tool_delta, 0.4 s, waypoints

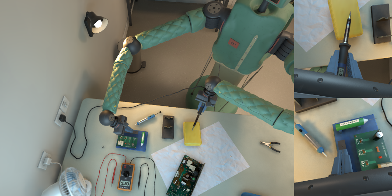R -135 1206 402, 57 82 -8, -14 0 -99, 0. L 301 1117 503, -14 95 -28, -90 0 44, 20. Base. Camera 1257, -2 89 46, 100 3 0

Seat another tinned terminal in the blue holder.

R504542496500500500500 L500500500501501499480 B500500500
